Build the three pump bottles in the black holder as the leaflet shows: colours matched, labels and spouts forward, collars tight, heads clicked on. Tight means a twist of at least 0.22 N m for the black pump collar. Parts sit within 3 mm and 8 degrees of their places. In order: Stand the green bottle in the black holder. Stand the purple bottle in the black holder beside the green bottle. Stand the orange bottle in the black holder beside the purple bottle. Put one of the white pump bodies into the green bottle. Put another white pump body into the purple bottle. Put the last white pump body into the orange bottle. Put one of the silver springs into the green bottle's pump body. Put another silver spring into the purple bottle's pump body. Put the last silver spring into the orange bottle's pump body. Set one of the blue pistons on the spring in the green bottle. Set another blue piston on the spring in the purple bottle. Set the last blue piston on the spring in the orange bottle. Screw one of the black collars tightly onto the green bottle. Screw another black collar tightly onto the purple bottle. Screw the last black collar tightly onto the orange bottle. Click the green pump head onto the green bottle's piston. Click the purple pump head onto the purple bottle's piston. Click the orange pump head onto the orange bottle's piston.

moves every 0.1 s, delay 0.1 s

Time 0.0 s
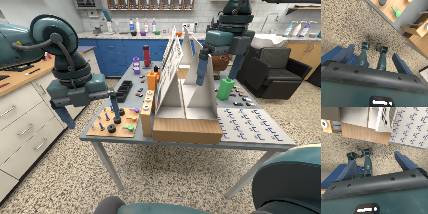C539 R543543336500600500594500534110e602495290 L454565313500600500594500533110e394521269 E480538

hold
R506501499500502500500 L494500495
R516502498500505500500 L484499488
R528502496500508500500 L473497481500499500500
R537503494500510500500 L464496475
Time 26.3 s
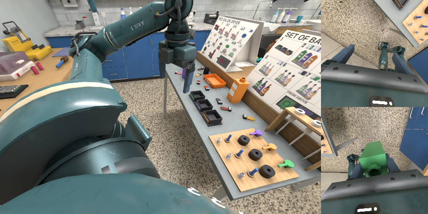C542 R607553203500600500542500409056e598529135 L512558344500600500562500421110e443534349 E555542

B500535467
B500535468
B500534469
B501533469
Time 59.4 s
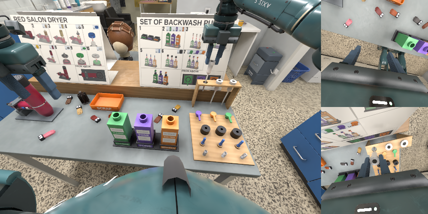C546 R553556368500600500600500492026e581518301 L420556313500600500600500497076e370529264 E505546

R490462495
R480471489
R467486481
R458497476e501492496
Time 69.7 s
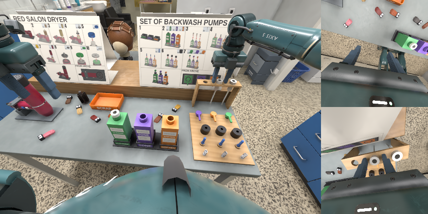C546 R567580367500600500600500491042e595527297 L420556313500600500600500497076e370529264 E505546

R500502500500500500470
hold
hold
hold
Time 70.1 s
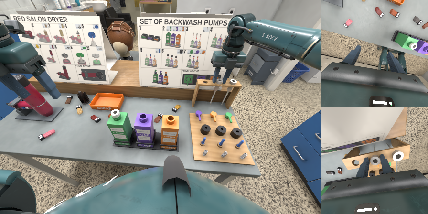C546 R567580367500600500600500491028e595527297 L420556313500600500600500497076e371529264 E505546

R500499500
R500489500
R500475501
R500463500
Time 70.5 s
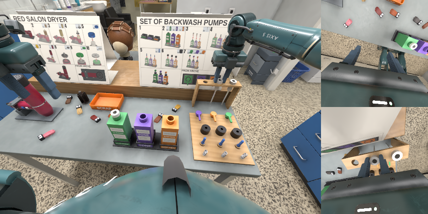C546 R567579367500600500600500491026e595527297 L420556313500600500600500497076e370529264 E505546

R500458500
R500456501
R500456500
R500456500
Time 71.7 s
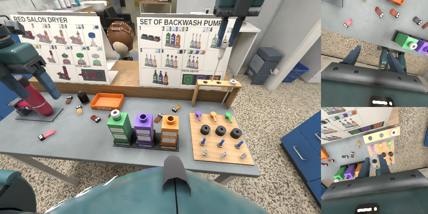C546 R554538359501600500600499490026e586507295 L420556313500600500600500496076e370529264 E505546

R455499472
R455499472
R456499472
R456499471500499501500
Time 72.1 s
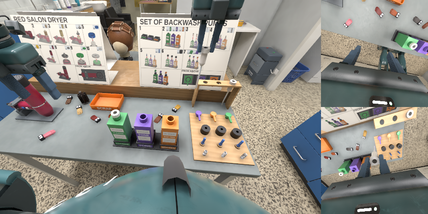C546 R533538345501600500600499490026e583504295 L420556313500600500600500497076e370529264 E505546

R456499471e482491501
R456498472e478490500
R456498472e475491501
R456499472e474492501
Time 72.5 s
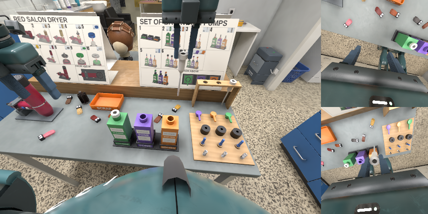C546 R514537333501600500600499491026e575501295 L420556313500600500600500497076e370529264 E505546

R456499472e472492500
R457498473e471493499
R461499475e471494498
R471502481
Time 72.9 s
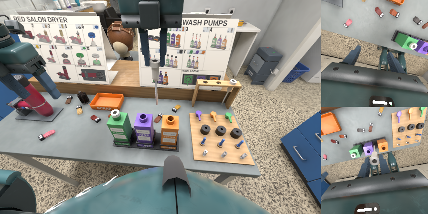C546 R495536321501600500600499491026e563497295 L420556313500600500600500497076e370529264 E505546

R482505489
R491506495
R496507498
R499505499
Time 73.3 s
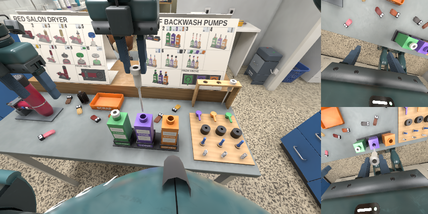C546 R486537315500600500600500491026e556496295 L420556313500600500600500497076e370529264 E505546

hold
hold
R500508500
R499518500
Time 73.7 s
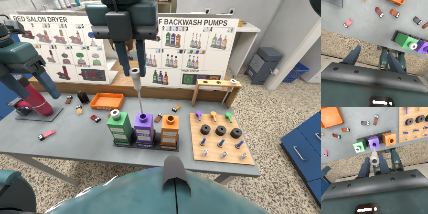C546 R486539315500600500600500491026e556497295 L420556313500600500600500497076e370529264 E505546

R500528500
R501534501
R501539501
R500538501
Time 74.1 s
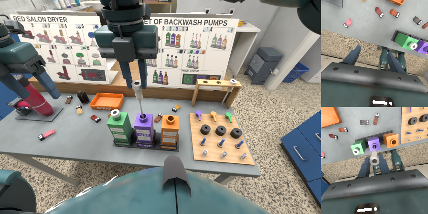C546 R486550315500600500600500491026e558501298 L420556313500600500600500496076e370529264 E505546

R500531501e503510505
R500524501
R500519500
R500517500
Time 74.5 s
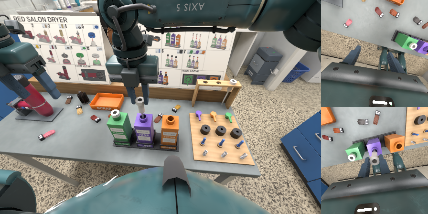C546 R486563316500600500600500491026e558507301 L420556313500600500600500497076e370529264 E505546

R500517500
R500520499
R500520500
R500517500
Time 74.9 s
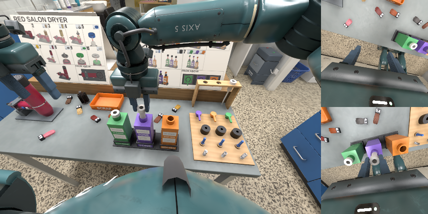C546 R486571316500600500600500491026e559510302 L420556313500600500600500497076e370529264 E505546

R500513500
R501508500
R500504500
R500501500
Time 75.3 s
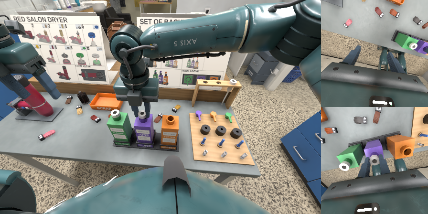C546 R486577316500600500600500491026e558513303 L420556313500600500600500497076e370529264 E505546

hold
hold
R500500500500500500516
hold
hold
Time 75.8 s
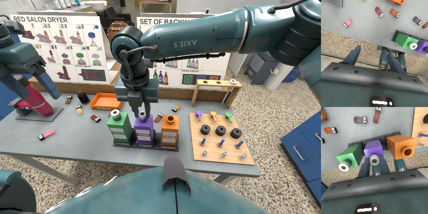C546 R486578316500600500600500491027e558513303 L420556313500600500600500497076e370529264 E505546

hold
hold
hold
R502493501
R504480502
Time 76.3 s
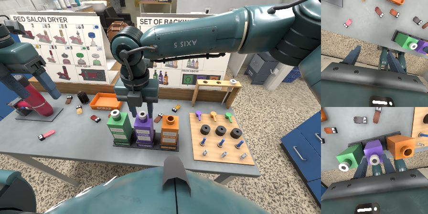C546 R486578316500600500600500491042e558513303 L420556313500600500600500497076e370529264 E505546

R513469507
R526465514500501500500
R537468520
R543476523500502500500e534492491
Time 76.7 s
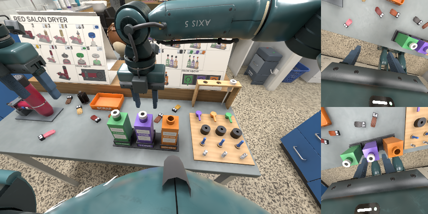C546 R492566319500600500600500491042e564509301 L420556313500600500600500497076e371529264 E505546

R546487524499502500500e535497491
R548497525499502500500
R549505525
R549509525500501499500
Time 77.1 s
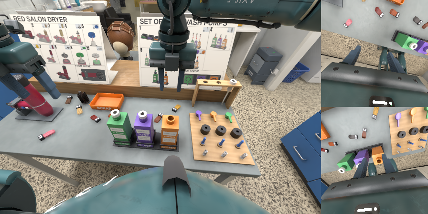C546 R511560329499600500599501488042e579508298 L420556313500600500600500497076e370529264 E505546

R548510525500502499500
R548511525
R549511525500501500500
R549510525500501500500e521507491
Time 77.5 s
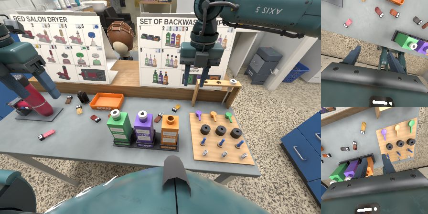C546 R532564339500600499599500486042e592513295 L420556313500600500600500497076e370529264 E505546

R548510526501502500500
R547510526
R548511525500502499500
R549510525
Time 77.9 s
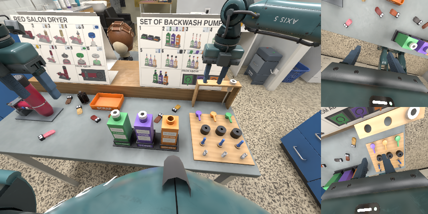C546 R553569350499600500599501484042e599517292 L420556313500600500600500497076e370529264 E505546

R548510525500502500500
R547510525
R541509522501501499500
R530506516501501499500
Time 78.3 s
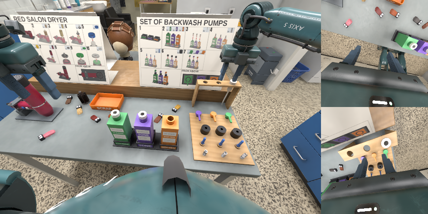C546 R574573361499600499598501481042e601522292 L420556313500600500600500497076e370529264 E505546

R517503510
R507501504
hold
R500500500
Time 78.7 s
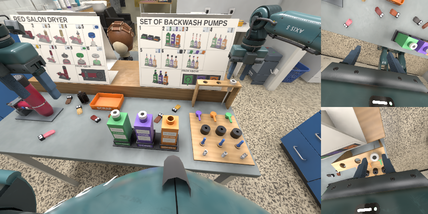C546 R582575365499600500598500480042e600524293 L420556313500600500600500497076e370529264 E505546

hold
R500505501
R500513501
R500517500
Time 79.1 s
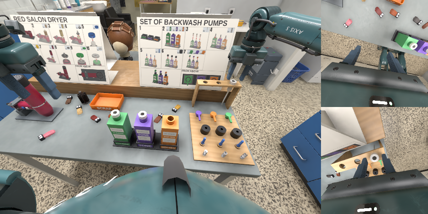C546 R583577366500600500598500480042e601524293 L420556313500600500600500497076e370529264 E505546

R500513500
R500506500
hold
hold
R500502500499500500470
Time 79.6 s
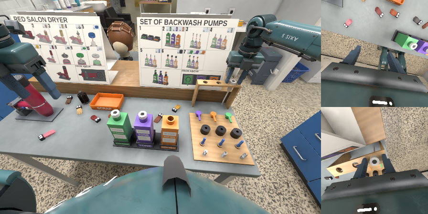C546 R583581366500600500598500480042e601527293 L420556313500600500600500496076e370529264 E505546

hold
hold
hold
hold
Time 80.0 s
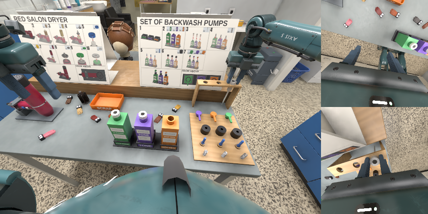C546 R582581366499600500598500480026e601527294 L420556313500600500600500496076e371529264 E505546

hold
R501499500
R501488500
R500474500
R500461500
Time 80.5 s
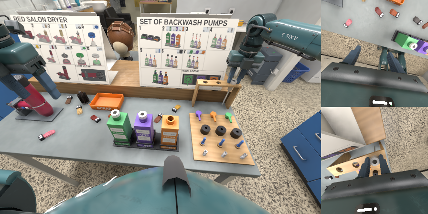C546 R583579366500600499598500480026e600526293 L420556313500600500600500497076e370529264 E505546

R500456500
R500454500
R499455500500500499500
R500455500
